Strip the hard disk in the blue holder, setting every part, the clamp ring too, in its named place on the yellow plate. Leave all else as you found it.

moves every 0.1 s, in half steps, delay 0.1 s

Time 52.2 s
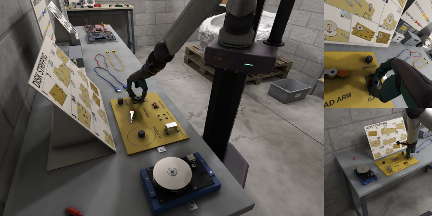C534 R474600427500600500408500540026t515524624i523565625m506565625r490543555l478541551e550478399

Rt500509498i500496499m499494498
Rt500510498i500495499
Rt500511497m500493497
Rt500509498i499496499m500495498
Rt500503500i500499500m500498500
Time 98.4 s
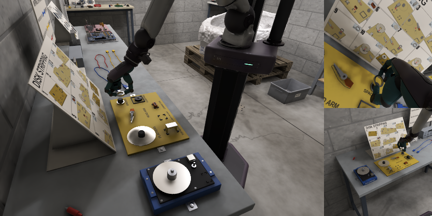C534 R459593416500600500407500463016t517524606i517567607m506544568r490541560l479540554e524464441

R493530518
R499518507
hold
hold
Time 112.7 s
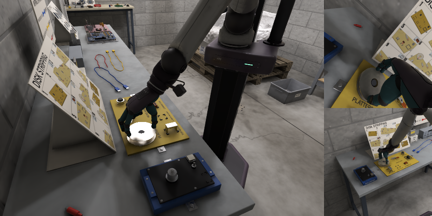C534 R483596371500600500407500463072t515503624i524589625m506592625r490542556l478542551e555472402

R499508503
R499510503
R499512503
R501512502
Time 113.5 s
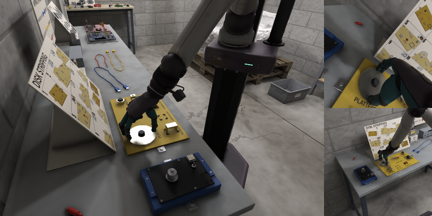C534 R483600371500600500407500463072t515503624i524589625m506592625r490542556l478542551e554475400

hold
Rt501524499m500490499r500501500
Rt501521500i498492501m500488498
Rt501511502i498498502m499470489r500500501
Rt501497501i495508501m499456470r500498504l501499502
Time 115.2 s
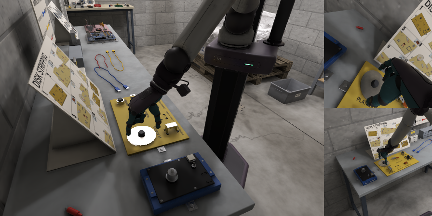C534 R487593368500600500407500463054t515501624i515595626m506544574r490540566l479539559e559472401

R603484421t501511486i500488486
R610494416t501510485i501489484
R607500419t501511489i501490490
R598504425t501511495i502490496
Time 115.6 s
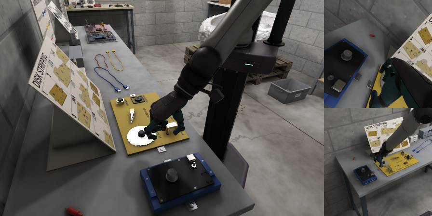C534 R505591354500600500407500463031t516515609i516578609m506544574r490540566l479539559e579473397

R582508438t500504498i501496498m500500499r500500499
R561514454t500501500i500497500m500499500r500500499
R538516473t500501500m500499500r499500500
Rm500500501r500500501
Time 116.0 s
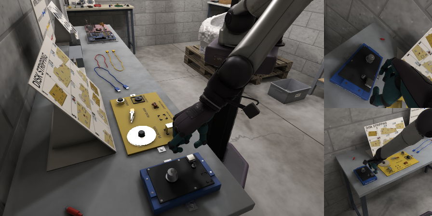C534 R519592343500600500407500463021t516521607i517571607m506543574r490540566l479539559e595479394

R506504498t500501500i500499500m500501500
Rt500506498i501493497m500501498r500500498l500500499
Rt500501500i500499500m500500499r500500499l501500500
Rm500500501
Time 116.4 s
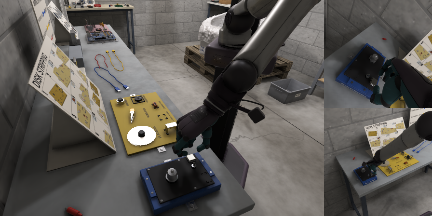C534 R520593342500600500407500463015t517526606i517566606m506544573r490540565l478539559e597481393

R499502503i499503501r500500501l500500501
R499510503
R499520503i500501500
R499526503
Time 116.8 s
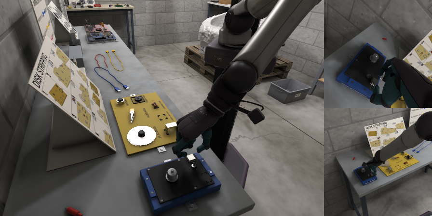C534 R520594342500600500407500463017t516524606i517569608m506544575r490540566l479539560e597482393

R499526503
R499522503
R499514503
R499508503
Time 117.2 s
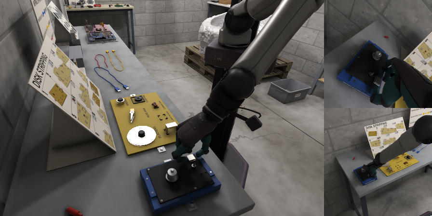C534 R520599342500600500407500463018t516524607i517570608m506544575r490540566l478539560e596485391

hold
hold
Rt501505500i500495500
hold
Ri501495500
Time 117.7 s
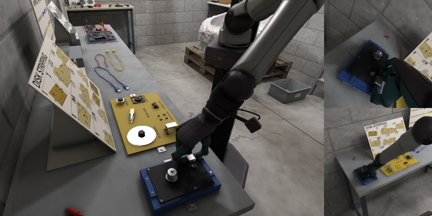C534 R520600342500600500407500463016t517525607i517569608m506544575r490540566l478539560e596486391

Ri500495500
Rt500501500i500495500
Rt500502500i500500499
Ri500501500
Rt500503498i501494498m500500499r500500499l501500499
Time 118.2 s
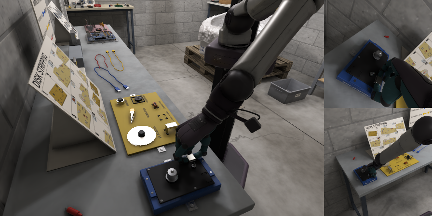C534 R520600342500600500407500463009t517529607i518563608m506544575r490540566l478539560e596486391

Rt501508496i502489495m500500497r500500497l501500497
Rt502512494i503485492
Rm500500497r500500497l501500497
Rt501514494i502485492m500500497r500500497
Ri502485492m500500497r500500497l500500498
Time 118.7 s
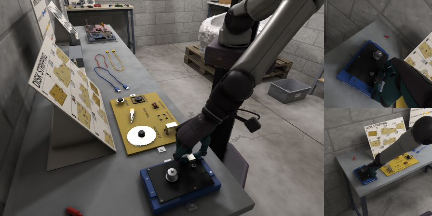C534 R520600342500600500407500463008t518530606i518563608m506544572r490540563l479539557e596486391

Rm500500497r500500497l500500498
hold
Rm500500497r500501497l500501498
hold
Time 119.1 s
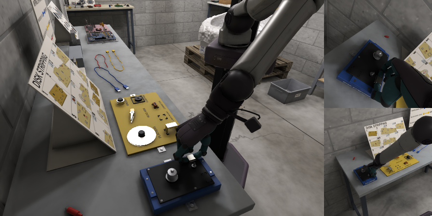C534 R520600342500600500407500463008t517530606i518563608m506544568r490540560l479539554e596486391

R499496503m500500497l500501498
R499492503
R499486503m500501498r500501499l500501499
R499480503
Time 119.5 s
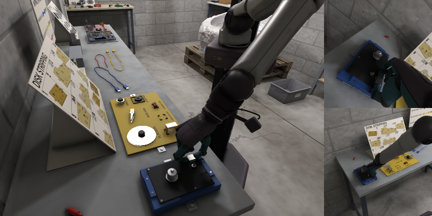C534 R520599342500600500407500463008t517530607i518563608m506544564r490541557l478541552e596485391

R499484503
Rr499501499l500501499
hold
hold
R498486510
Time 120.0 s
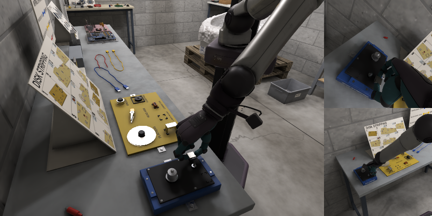C534 R520597342500600500407500463009t518530607i518563608m506545563r490542556l478542551e596484392

R495476519t501512494i503487493r500501500
R488472538t501511495i502488494
R480478559t501510495
R470486582i502489494
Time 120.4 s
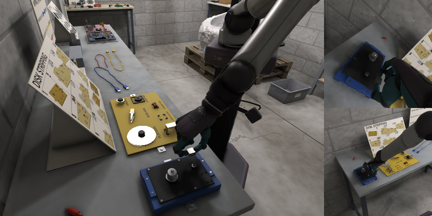C534 R519595343500600500407500463009t518530607i518562609m506545563r490543556l478542551e596481394

R465492602t500509495
R462496614i502490495
R459498622
R458502625
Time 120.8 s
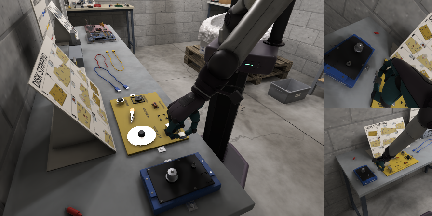C534 R513592360500600500407500463009t518530607i518562608m506545563r490543556l478542551e589473398

R456504626
R459510622
R463516612e418486522
R469524596e426500510
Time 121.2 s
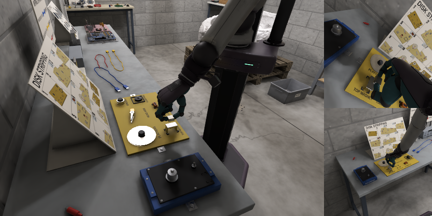C534 R507593379500600500407500463009t518530607i518562608m506545563r490543556l478542551e574466403

R476530576e436514499
R485534550
R489532531
R496522515
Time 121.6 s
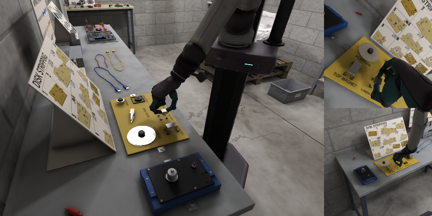C534 R501598395500600500407500463009t518530607i518562608m506545563r490543556l478542551e562467404

hold
hold
hold
R500500500
R500500500500502500500
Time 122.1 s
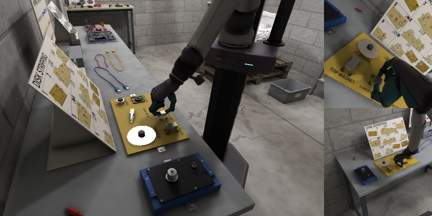C534 R501601397500600500407500463009t518530607i518562608m506545563r490543556l478542551e560470402

R500502500500504500500
R500506500
R501510502
R501510502
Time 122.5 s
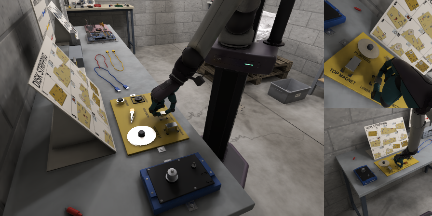C534 R501602397500600500407500464009t518530607i518562608m506545563r490543556l478542551e561470402

R501510502
R499508503
R499508503
hold
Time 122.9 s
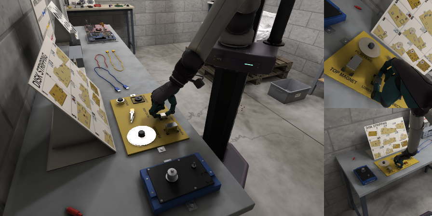C534 R501604397500600500406500465009t518530607i518562608m506545563r490543556l478542551e560472400

R501504502
hold
R501502502
hold
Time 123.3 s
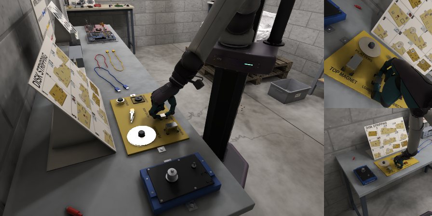C534 R501605397500600500406500465009t518530607i518563609m506545563r490543556l478542551e560473400

hold
Rt500504498i501495497
Rt500500501i500499500
Rt500498500i500502500
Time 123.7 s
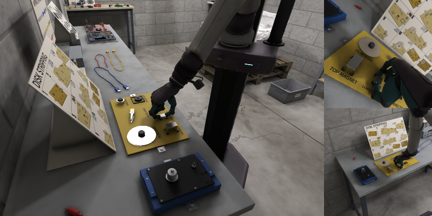C534 R501605397500600500406500465009t518530606i518563609m506545563r490543556l478542551e560473400

Rt500495500i500504500
Rt499493499i499508499m500499503r500499502l500499501
Rt499492500i499506499m500499506r500497503l501497503
Rt499495501i499503499m500500506r500498506l501498506
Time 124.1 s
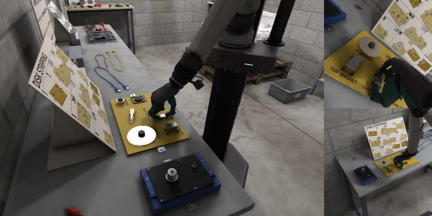C534 R501605397500600500406500465015t517526606i518567609m506545564r490543556l478542551e560473399

Rt500500501m500500506r500499504l501498505
R499490503t500502500i500499500m500500505l500500502
R499476503t500502500r500500502l500500502
R501454502m500500502r500500502
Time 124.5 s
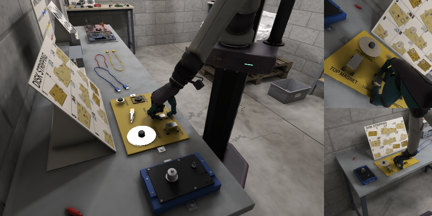C534 R501605397500600500406500465019t517523607i517570608m506544572r490540562l478539556e560473400

R501430502t500501500r500500502
R502408504t498489504i498512505r500500502l501500502
R506390504t499485512i498521516r500500502
R511388506t499477516i499529515r500500502
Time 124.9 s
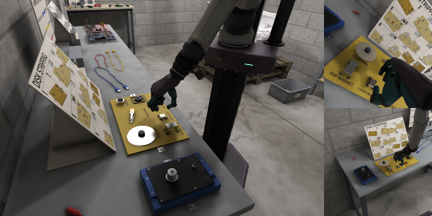C534 R501594397500600500406500465022t516521608i516573610m506544574r490540564l478539558e564463408

R516396506t500474511i500521508
R519416509i501510501
R519436509t500491500i501505499
R514458507t499497499i500503499
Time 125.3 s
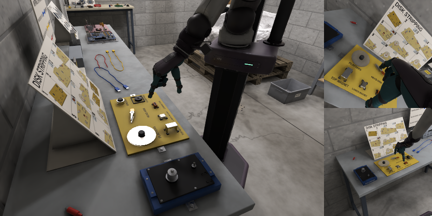C534 R503577398500600500406500465064t516494624i515603624m506544574r490540566l479539559e574451425

hold
R503494503t500499500
hold
hold
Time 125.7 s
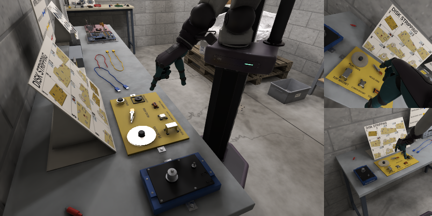C534 R505570399500600500406500465071t515488623i515606624m506544574r490540566l479539559e579448430

hold
hold
hold
hold
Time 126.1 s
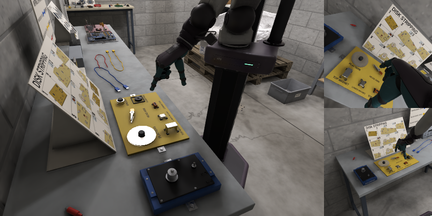C534 R505571399500600500406500465072t515488623i515606624m506544574r490540566l479539559e579448430

hold
hold
hold
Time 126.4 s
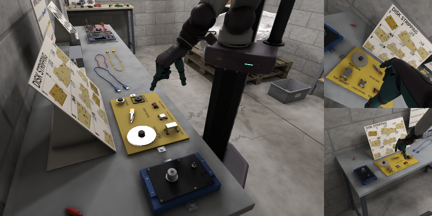C534 R505571399500600500406500465072t515488623i515606624m506544574r490540566l479539559e579448430

hold
hold
hold
hold
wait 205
done
